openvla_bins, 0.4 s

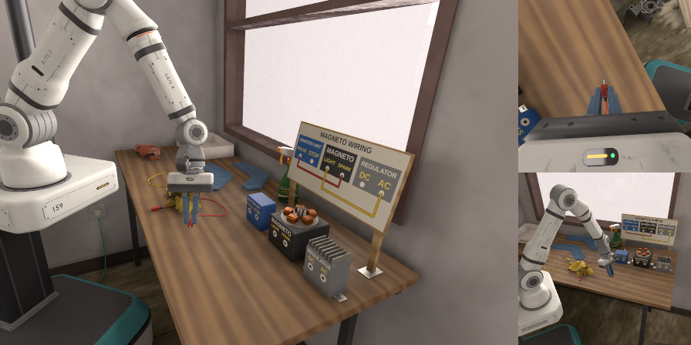R -178 122 767, -2 100 5, -100 -2 -9, 11. Base. Camera 449, 5 -94 -35

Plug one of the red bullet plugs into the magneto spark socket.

146 131 118 131 73 106 0 128 128 128
